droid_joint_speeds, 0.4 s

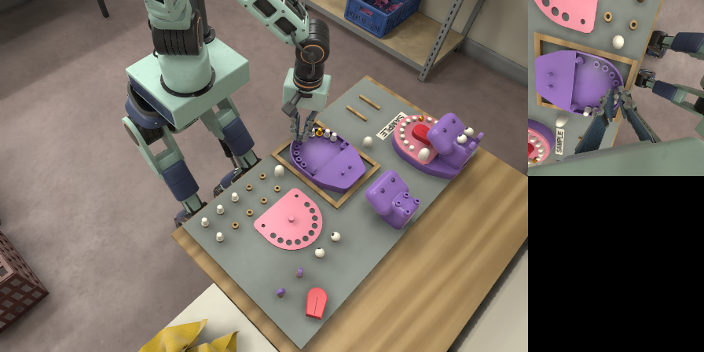R joints 46 20 69 129 -27 46 101, 365 90 77, 0 0 -100, -87 -50 0, 12. Torso joints 308. Base. Camera 741 -418 865, -38 38 -85, 70 71 0

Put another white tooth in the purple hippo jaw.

[-0.09, 0.05, -0.10, 0.02, -0.08, -0.06, 0.06, 1.00, 0.000, 0.000, 0.000, 0.000]
